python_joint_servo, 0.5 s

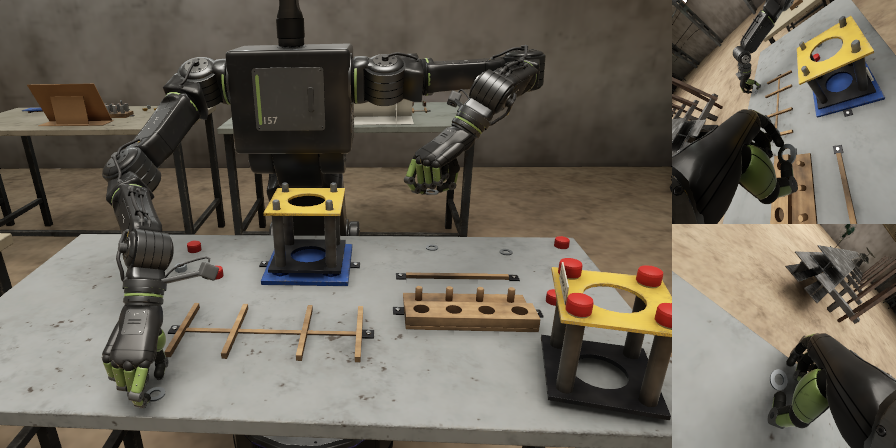R joints 61 17 -67 52 38 -51 38, 676 -142 806, 0 0 -100, 100 3 0, 25, tips 16 19 106, 16 74 107, 6 43 74, -10 40 66, -21 39 59. L joints 68 97 -68 125 118 -61 -46, 319 312 1006, 0 -1 -100, -38 93 -1, 13, tips 16 -27 107, 17 -65 108, 6 -45 64, -10 -42 57, -22 -41 52. Torso joints 434. Base. Camera 1297 211 1359, -92 -8 -39, -8 100 -3
right.servo_j([1.063, 0.303, -1.178, 0.910, 0.664, -0.897, 0.669])
right.gripper.move(0.025)
right.move_thumb(0.016, 0.019, 0.106)
right.move_index(0.016, 0.074, 0.107)
right.move_middle(0.006, 0.043, 0.074)
right.move_ring(-0.010, 0.040, 0.066)
right.move_little(-0.021, 0.039, 0.059)
left.servo_j([1.186, 1.692, -1.183, 2.180, 2.068, -1.066, -0.809])
left.gripper.move(0.013)
left.move_thumb(0.016, -0.027, 0.107)
left.move_index(0.017, -0.065, 0.108)
left.move_middle(0.006, -0.045, 0.064)
left.move_ring(-0.010, -0.042, 0.057)
left.move_little(-0.022, -0.041, 0.052)
torso.move(0.434)
base.move(0.000, 0.000, 0.000)

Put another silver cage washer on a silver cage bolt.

right.servo_j([1.047, 0.286, -1.179, 0.871, 0.656, -0.864, 0.663])
left.servo_j([1.186, 1.689, -1.182, 2.178, 2.067, -1.067, -0.808])
left.gripper.move(0.000)
left.move_thumb(0.016, -0.029, 0.105)
left.move_index(0.018, -0.060, 0.105)
left.move_ring(-0.011, -0.043, 0.057)
left.move_little(-0.021, -0.041, 0.053)
